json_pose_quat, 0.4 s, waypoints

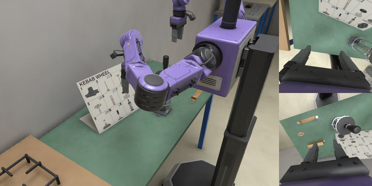R 336 -121 422, -1 0 -100, 7 100 0, 49. L 345 300 327, 0 0 -100, 0 -100 0, 94. Base. Camera -180 1020 865, 47 -69 -55, -83 -56 0
{"right": {"position": [0.336, -0.121, 0.422], "rotation": [0.003, -0.037, -0.999, -0.002], "gripper": 0.049}, "left": {"position": [0.345, 0.300, 0.327], "rotation": [0.002, 1.000, 0.002, 0.000], "gripper": 0.094}, "base": [0.000, 0.000, 0.000]}

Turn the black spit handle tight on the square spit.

{"done": true}
